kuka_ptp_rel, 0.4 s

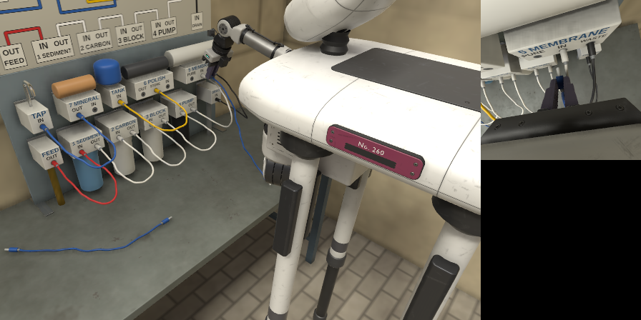R joints 70 104 -77 75 97 -80 8, 832 -307 355, 44 0 -90, -2 -100 0, 12. Torso joints 615. Base. Camera -154 637 855, 54 -63 -55, -74 -67 3

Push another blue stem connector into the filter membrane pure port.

PTP_REL {A1 -0.09, A2 -0.05, A3 -0.03, A4 -0.12, A5 -0.06, A6 0.02, A7 -0.04}
GRIP(0.2)
